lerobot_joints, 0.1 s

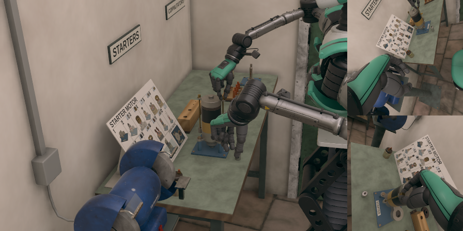R joints 105 73 -117 119 91 -40 -6, 423 -195 242, -1 1 -100, 65 76 0, 0, tips 15 36 125, 16 57 126, 7 45 63, -10 43 56, -22 42 50. L joints 102 120 -90 130 116 -72 -42, 273 370 343, 0 -1 -100, -64 77 -1, 24, tips 15 -27 124, 23 -67 125, 6 -66 125, -10 -41 66, -21 -39 60. Torso joints 395. Base. Camera 74 1404 956, 29 -85 -44, -95 -30 -5
{"right_j1.pos": 105.1, "right_j2.pos": 73.0, "right_j3.pos": -116.9, "right_j4.pos": 119.4, "right_j5.pos": 91.3, "right_j6.pos": -39.7, "right_j7.pos": -6.0, "right_grip.pos": 0, "right_thumb_x.pos": 15.1, "right_thumb_y.pos": 36.2, "right_thumb_z.pos": 124.7, "right_index_x.pos": 15.9, "right_index_y.pos": 56.7, "right_index_z.pos": 125.9, "right_middle_x.pos": 6.8, "right_middle_y.pos": 44.9, "right_middle_z.pos": 62.7, "right_ring_x.pos": -10.5, "right_ring_y.pos": 43.2, "right_ring_z.pos": 55.5, "right_little_x.pos": -22.1, "right_little_y.pos": 42.0, "right_little_z.pos": 50.5, "left_j1.pos": 101.9, "left_j2.pos": 120.3, "left_j3.pos": -90.4, "left_j4.pos": 130.2, "left_j5.pos": 115.9, "left_j6.pos": -72.0, "left_j7.pos": -41.5, "left_grip.pos": 25, "left_thumb_x.pos": 14.7, "left_thumb_y.pos": -27.4, "left_thumb_z.pos": 124.0, "left_index_x.pos": 23.4, "left_index_y.pos": -67.2, "left_index_z.pos": 125.0, "left_middle_x.pos": 6.2, "left_middle_y.pos": -66.5, "left_middle_z.pos": 124.7, "left_ring_x.pos": -9.8, "left_ring_y.pos": -40.5, "left_ring_z.pos": 66.0, "left_little_x.pos": -21.1, "left_little_y.pos": -39.2, "left_little_z.pos": 59.8, "t1.pos": 394.7, "forward.pos": 0.0, "left.pos": 0.0, "turn_left.pos": 0.0}

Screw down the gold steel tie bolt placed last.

{"right_j1.pos": 105.3, "right_j2.pos": 73.3, "right_j3.pos": -117.1, "right_j4.pos": 120.4, "right_j5.pos": 88.0, "right_j6.pos": -39.5, "right_j7.pos": -1.1, "right_grip.pos": 0, "right_thumb_x.pos": 18.7, "right_thumb_y.pos": 56.3, "right_thumb_z.pos": 116.9, "right_index_x.pos": 19.1, "right_index_y.pos": 38.8, "right_index_z.pos": 118.2, "right_middle_x.pos": 6.8, "right_middle_y.pos": 44.9, "right_middle_z.pos": 62.5, "right_ring_x.pos": -10.3, "right_ring_y.pos": 42.7, "right_ring_z.pos": 55.8, "right_little_x.pos": -21.5, "right_little_y.pos": 41.5, "right_little_z.pos": 50.7, "left_j1.pos": 101.9, "left_j2.pos": 120.3, "left_j3.pos": -90.4, "left_j4.pos": 130.2, "left_j5.pos": 115.9, "left_j6.pos": -72.0, "left_j7.pos": -41.5, "left_grip.pos": 26, "left_thumb_x.pos": 14.5, "left_thumb_y.pos": -27.3, "left_thumb_z.pos": 124.0, "left_index_x.pos": 23.4, "left_index_y.pos": -67.2, "left_index_z.pos": 125.0, "left_middle_x.pos": 6.2, "left_middle_y.pos": -66.6, "left_middle_z.pos": 124.7, "left_ring_x.pos": -9.8, "left_ring_y.pos": -40.5, "left_ring_z.pos": 66.0, "left_little_x.pos": -20.8, "left_little_y.pos": -39.2, "left_little_z.pos": 59.9, "t1.pos": 394.7, "forward.pos": 0.0, "left.pos": 0.2, "turn_left.pos": 0.0}
